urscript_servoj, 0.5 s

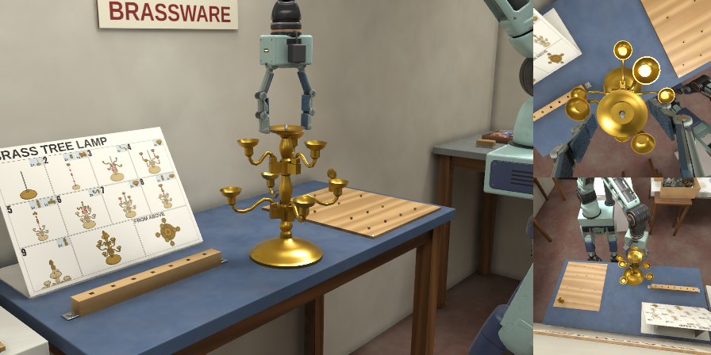R joints -35 30 2 84 -1 66 57, 470 324 289, 0 1 -100, -34 -94 -1, 93. Torso joints 401. Base. Camera -264 1295 460, 61 -76 -23, -78 -63 -1
servoj([-0.6087, 0.5309, 0.0340, 1.4608, -0.0129, 1.1453, 0.9894])
rq_move(83)
set_torso([0.401])
set_base([0.000, 0.000, 0.0000])

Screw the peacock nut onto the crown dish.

servoj([-0.5745, 0.4983, 0.0313, 1.4467, -0.0101, 1.1910, 0.9429])
